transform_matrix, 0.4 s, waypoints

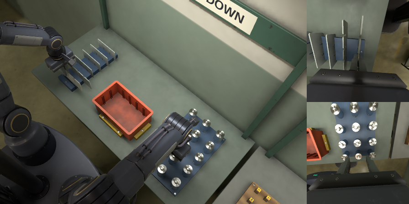R 378 -293 181, 0 0 -100, 0 -100 0, 50. L 359 314 89, 0 0 -100, -100 0 0, 2. Base. Camera 79 -458 1138, 37 32 -87, 69 -72 3
right matrix: 1.000 0.000 0.001 0.378 0.000 -1.000 0.002 -0.293 0.001 -0.002 -1.000 0.181; gripper: 0.050
left matrix: -0.004 -1.000 0.003 0.359 -1.000 0.004 0.000 0.314 0.000 -0.003 -1.000 0.089; gripper: 0.002
base: 0.000 0.000 0.000

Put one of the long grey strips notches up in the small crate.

right matrix: 1.000 -0.002 -0.001 0.378 -0.002 -1.000 0.001 -0.293 -0.001 -0.001 -1.000 0.181
left matrix: 0.004 -1.000 -0.002 0.372 -1.000 -0.004 0.000 0.257 0.000 0.002 -1.000 0.159; gripper: 0.000
